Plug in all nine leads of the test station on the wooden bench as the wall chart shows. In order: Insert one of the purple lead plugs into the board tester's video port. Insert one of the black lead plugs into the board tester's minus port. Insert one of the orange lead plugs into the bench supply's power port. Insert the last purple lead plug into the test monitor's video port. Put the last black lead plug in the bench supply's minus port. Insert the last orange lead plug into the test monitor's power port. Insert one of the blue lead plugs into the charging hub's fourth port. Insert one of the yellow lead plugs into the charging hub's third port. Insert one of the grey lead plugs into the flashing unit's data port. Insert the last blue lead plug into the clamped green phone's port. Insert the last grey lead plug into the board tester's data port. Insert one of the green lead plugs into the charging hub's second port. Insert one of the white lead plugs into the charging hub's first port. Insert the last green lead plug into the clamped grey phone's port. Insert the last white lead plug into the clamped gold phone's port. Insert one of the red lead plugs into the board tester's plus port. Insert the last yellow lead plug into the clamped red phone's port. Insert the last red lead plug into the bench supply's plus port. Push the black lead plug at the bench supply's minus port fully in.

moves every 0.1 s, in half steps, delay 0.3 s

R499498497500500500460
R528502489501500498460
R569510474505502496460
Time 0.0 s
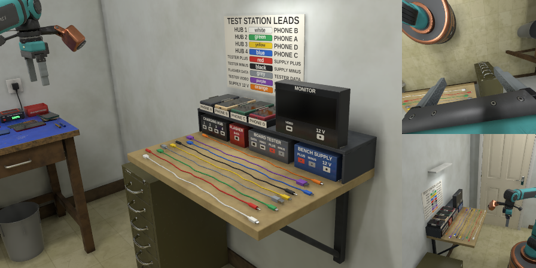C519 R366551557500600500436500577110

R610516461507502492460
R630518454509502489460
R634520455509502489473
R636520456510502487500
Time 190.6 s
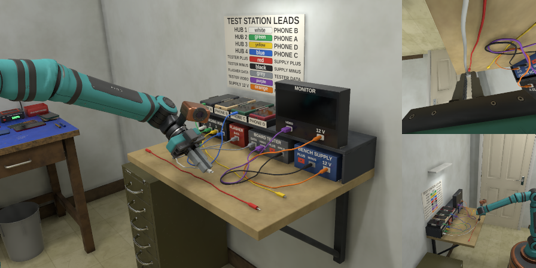C519 R498614508559564451564500577011

R515436544501450498500
R515440549503448499500
R512442554503450499500
R507448562503448499500
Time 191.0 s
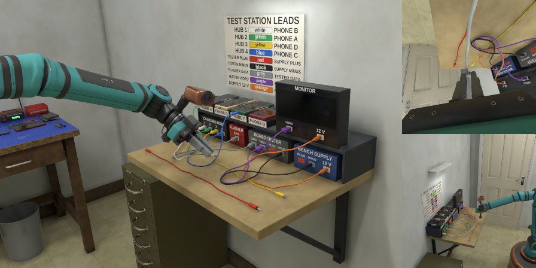C519 R500604515570564468541501591011

R502454571501450498500
R495462586501448498500
R489472600500450500500
R478482618502448501500
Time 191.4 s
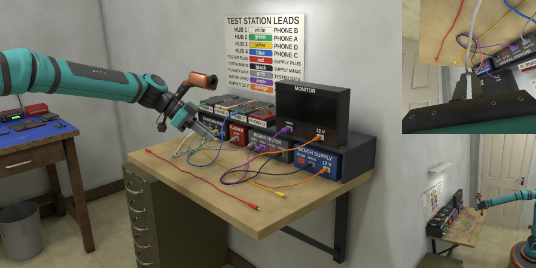C519 R502595524576564490513500599011

R471490630502450501500
R467494637503448499500
R467498641503448499500
R468498642503450499500
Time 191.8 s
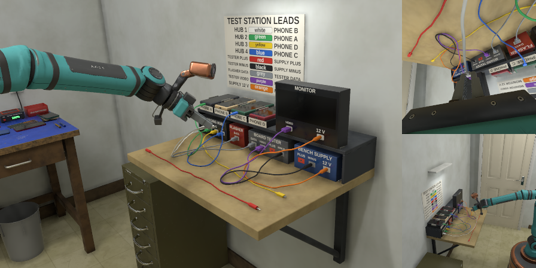C519 R501591541576565511485501599011

R473498642502452501500
R483496641502458501500
R498494639502466501500
R515492630502478501500
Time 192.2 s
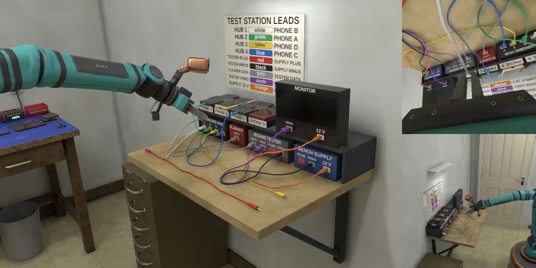C519 R496590564570564532458501591011

R528488624503486499500
R538488619
R542488609
R531492577
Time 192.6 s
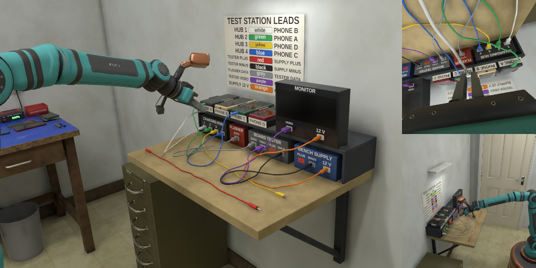C519 R496590587562565544442501582011

hold
R504494509
hold
hold
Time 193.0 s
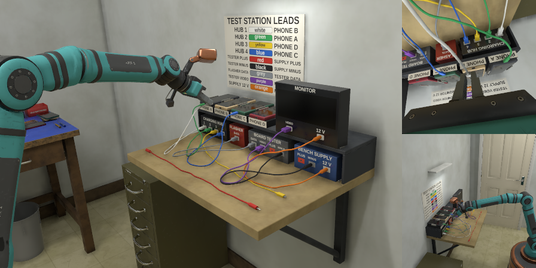C519 R502589604562565545441500581011

R501498498
hold
hold
hold
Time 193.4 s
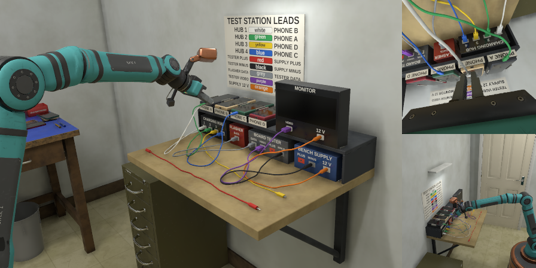C519 R502588604562564546441500580011

R499496497
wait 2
R507518509
R514540520
R520550528501500498500
R523542528
R518520520
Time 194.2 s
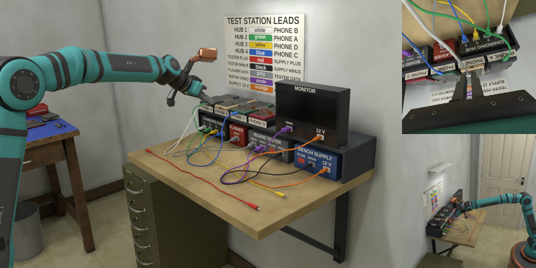C519 R503589605562564546441500580011

R517508515
R514500508
R512496507
R511496504
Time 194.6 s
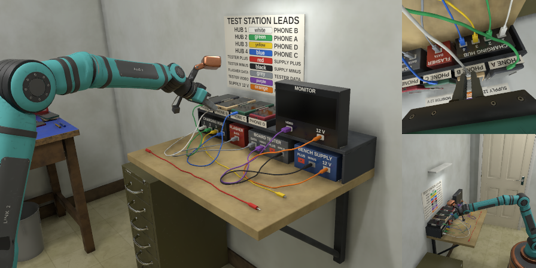C519 R506597609562564546441500580011

R510496506
R510496506
R512496507
R514496508
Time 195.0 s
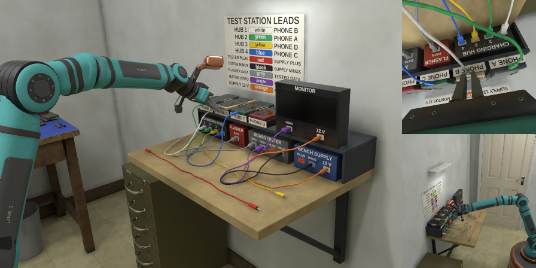C519 R508597611562564546441500580011

R515496509
R516496508
hold
hold
